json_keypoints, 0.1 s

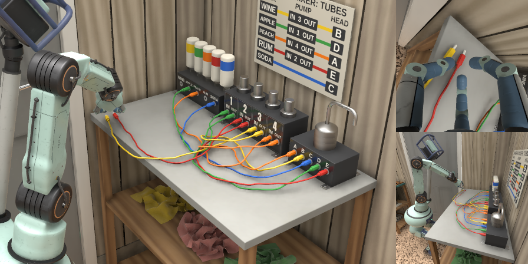R 370 334 70, 32 66 -68, 93 -8 37, 27, tips 0 -21 146, 18 11 146, -19 10 146. Base. Camera -453 -1343 975, 51 71 -48, 82 -58 1
{"arm": {"points": [330.8, 254.7, 150.8, 347.9, 335.9, 61.1, 391.2, 332.3, 78.2], "thumb": [0.0, -21.4, 146.5], "index": [18.5, 10.7, 146.3], "middle": [-18.7, 10.3, 146.4]}, "base": [0.0, 0.0, 0.000]}

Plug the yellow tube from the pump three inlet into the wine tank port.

{"arm": {"points": [330.4, 256.9, 132.8, 341.8, 339.2, 43.0, 385.3, 338.6, 60.2], "thumb": [0.0, -21.4, 147.1], "index": [17.8, 9.9, 146.4], "middle": [-18.9, 10.3, 146.4]}}
